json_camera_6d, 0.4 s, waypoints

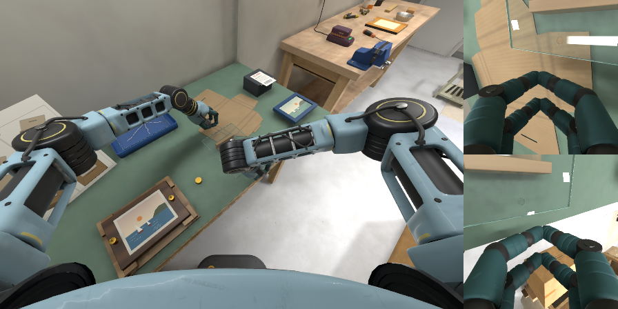R 104 43 598, 44 17 88, 63 -76 -17, 0, tips 19 -2 130, 19 7 131, -19 5 131, -19 -4 131. L -84 -142 728, 44 17 88, -63 76 17, 0, tips 19 2 129, 19 -7 131, -19 -5 131, -19 4 131. Base. Head 0 55. Camera 577, 0 -57 -82
{"right": {"position": [0.104, 0.043, 0.598], "rotation": [-0.640, -0.631, 0.439, 0.629, -0.758, -0.173], "gripper": 0.000, "thumb": [0.019, -0.002, 0.130], "index": [0.019, 0.007, 0.131], "middle": [-0.019, 0.005, 0.131], "ring": [-0.019, -0.004, 0.131]}, "left": {"position": [-0.084, -0.142, 0.728], "rotation": [0.639, 0.632, -0.438, -0.630, 0.757, 0.173], "gripper": 0.000, "thumb": [0.019, 0.002, 0.129], "index": [0.019, -0.007, 0.131], "middle": [-0.019, -0.005, 0.131], "ring": [-0.019, 0.004, 0.131]}, "base": [0.000, 0.000, 0.000], "head": [0.001, 0.961]}

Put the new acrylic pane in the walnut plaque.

{"right": {"position": [0.102, 0.057, 0.626], "rotation": [-0.633, -0.635, 0.443, 0.633, -0.754, -0.175], "gripper": 0.000, "thumb": [0.019, 0.027, 0.107], "index": [0.019, -0.037, 0.091], "middle": [-0.019, -0.037, 0.091], "ring": [-0.019, 0.038, 0.090]}, "left": {"position": [-0.077, -0.120, 0.749], "rotation": [0.638, 0.632, -0.441, -0.631, 0.757, 0.172], "gripper": 0.000, "thumb": [0.018, -0.027, 0.107], "index": [0.019, 0.036, 0.091], "middle": [-0.019, 0.039, 0.089], "ring": [-0.019, -0.038, 0.089]}, "base": [0.000, 0.000, 0.000], "head": [0.002, 0.959]}
